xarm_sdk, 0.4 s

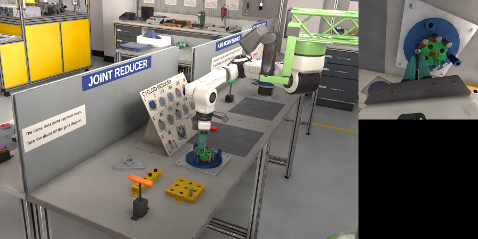R 680 45 906, 0 0 -100, -32 95 0, 10. Base. Camera 363 1418 1570, 27 -89 -36, -95 -31 4
arm.set_servo_cartesian([679.9, 45.2, 905.5, 179.9, 0.0, -161.4])
arm.set_gripper_position(94)
base.move(0.0, 0.0, 0.0)

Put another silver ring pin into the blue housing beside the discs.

arm.set_servo_cartesian([680.0, 45.2, 906.1, 179.9, 0.1, -161.4])
arm.set_gripper_position(229)
base.move(0.1, 0.0, 0.0)
